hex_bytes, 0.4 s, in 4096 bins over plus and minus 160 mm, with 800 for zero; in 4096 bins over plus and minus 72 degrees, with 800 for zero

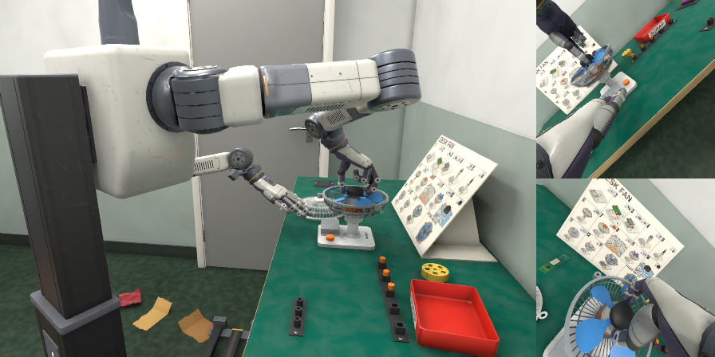R 250 329 986, 0 100 0, 100 0 -8, 54, tips 16 12 124, 24 81 125, 6 82 125, -10 40 61, -21 40 56. L 22 448 1051, 8 100 -3, -94 9 33, 29, tips 56 -104 74, 26 -141 100, 4 -153 102, -18 -145 97, -40 -122 85. Base. Camera 1356, 0 29 96, 100 1 0

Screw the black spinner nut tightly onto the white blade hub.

7FE7FA8008027FC2F77297F17FB8018008008008007F37FF80180681C7FF7FB80F800800800800800800B2F800800800800800800800800800800800800800800800800800800
